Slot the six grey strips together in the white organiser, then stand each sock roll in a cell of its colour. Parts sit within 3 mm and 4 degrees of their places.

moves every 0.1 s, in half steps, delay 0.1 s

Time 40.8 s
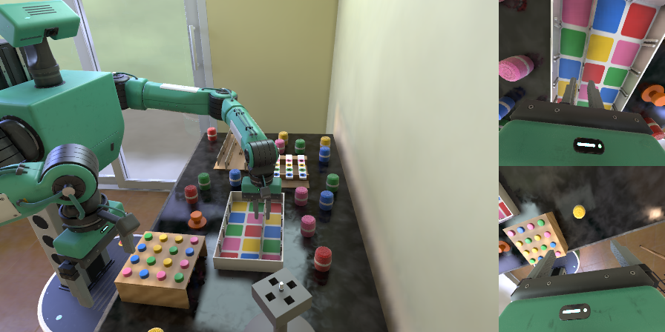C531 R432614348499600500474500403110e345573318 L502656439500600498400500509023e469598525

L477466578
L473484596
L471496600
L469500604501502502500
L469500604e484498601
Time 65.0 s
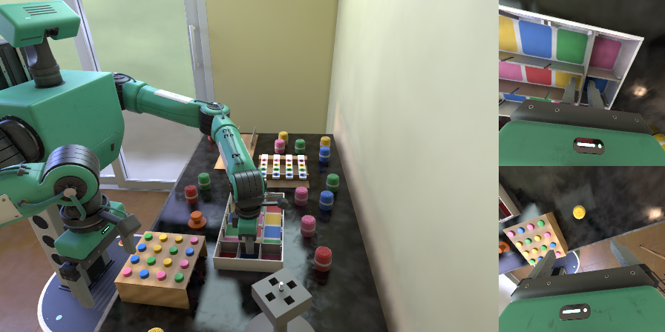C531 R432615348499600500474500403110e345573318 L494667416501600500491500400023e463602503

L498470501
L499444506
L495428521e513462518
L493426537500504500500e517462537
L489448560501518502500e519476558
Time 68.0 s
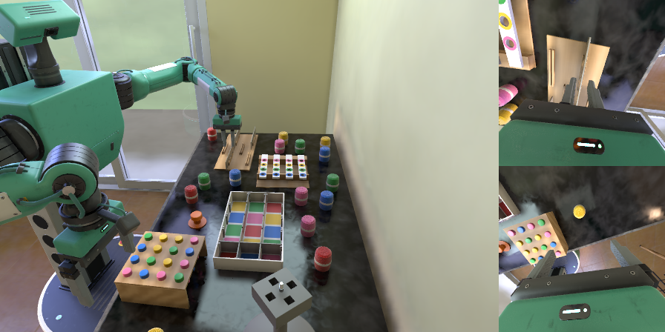C531 R432614349499600500474500403110e345573318 L469653549500600500401500512023e418590625

L498522504
hold
hold
L499498498
L499502498
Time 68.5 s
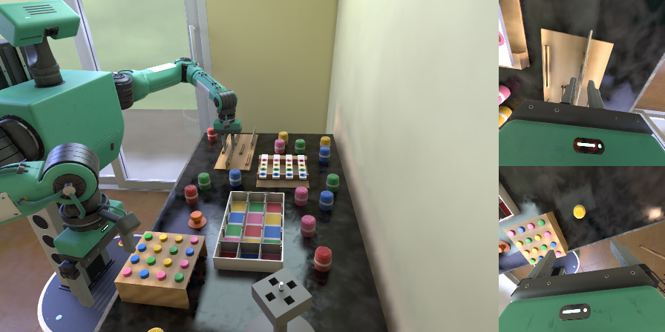C531 R432614349499600500474500403110e345573318 L469658550500600500401500512023e417591625

L497516500500502500500
L497530500
L497534500500502500500
L497530500500502500477
L498518501500502500500
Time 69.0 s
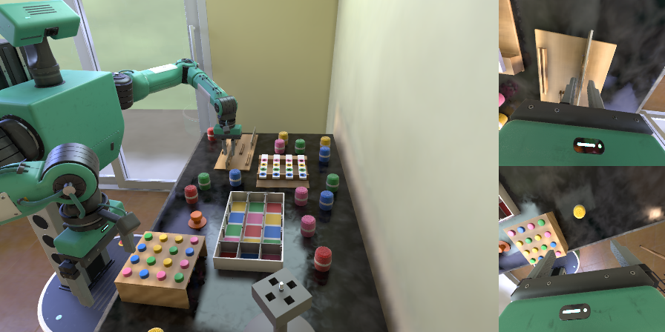C531 R432614349499600500474500403110e345573318 L469664550500600500401500513021e418592625

L498504501
hold
L498496501
L498472501
L500444500e498480504
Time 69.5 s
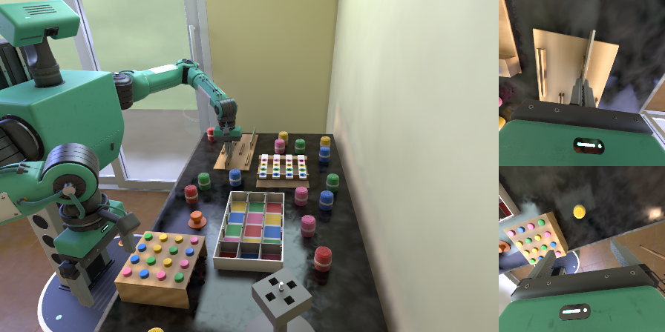C531 R432614349499600500474500403110e345573318 L469665550500600500401500514002e418592625

L501424494e503482498
L501418484e513486493
L504434465500490500500
L510454446500478500500
L514478423501468502500
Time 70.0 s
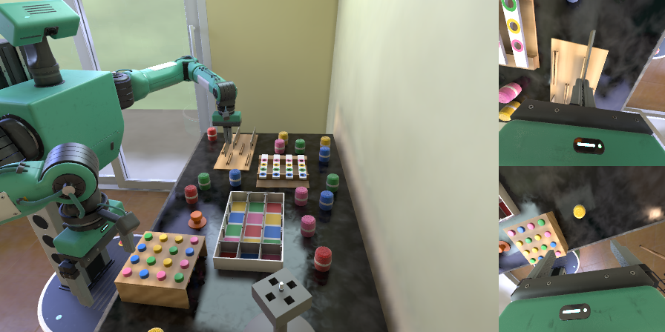C531 R432614349499600500474500403110e345573318 L470646544500600500400500508002e420588624

L518490406500460500500
L520496394500456500500
L519498393500456500500e586500418
L520498394500458500500
L520498394499458498500
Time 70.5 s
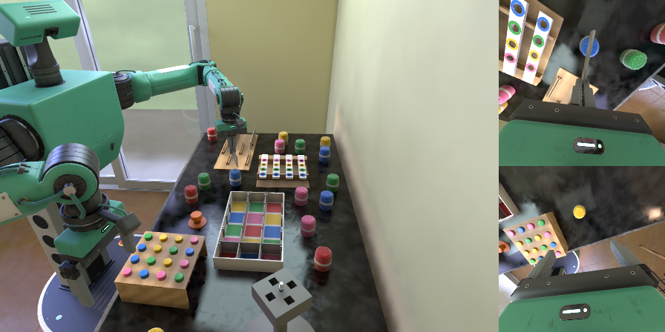C531 R432614348499600500474499403110e345573318 L476645517500600500405500470002e442589606

L519500393499458498500
L519498393499458498500
L520498394500458500500
L522498393500458500500e547498397
L522498393499458498500
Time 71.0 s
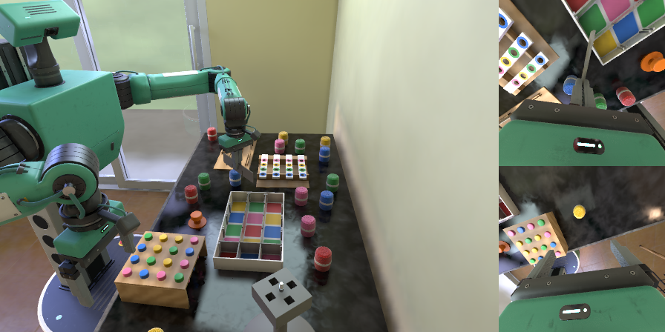C531 R432614348499600500474500403110e345573318 L483645488499600501424500435002e460591580

L520496394499458498500
L518498396499458498500
L521498396499458498500
L523498395499458498500e514496389
L521498396499458498500
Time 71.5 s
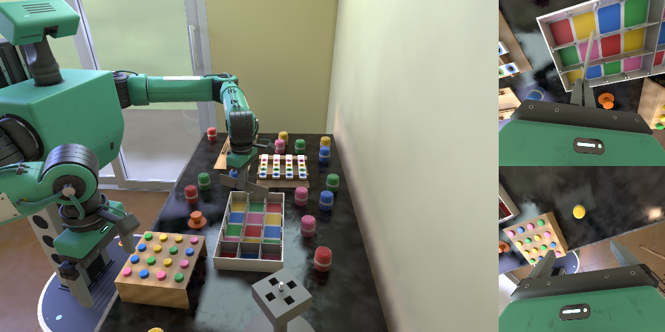C531 R432614348499600500474500403110e345573318 L489645458499600501455500411002e469591551

L520498402499458498500
L518498413499460498500
L514504438498468497500
L508512460498480497500
L506526474499492498500
